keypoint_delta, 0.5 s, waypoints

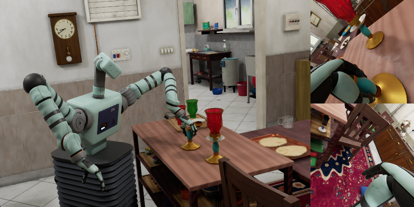R -309 600 1208, -7 100 6, 88 9 -46, 81, tips 13 -10 103, 18 89 104, 3 90 105. L 141 607 1743, 5 100 2, -84 3 54, 30, tips 13 -18 104, 18 -60 105, 3 -62 105. Base. Camera 683, -2 23 97, 100 9 0

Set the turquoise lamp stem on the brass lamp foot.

R501500501500499499500499499 L506502500477500458504501550t499505500i499497500m500496500 B500500500
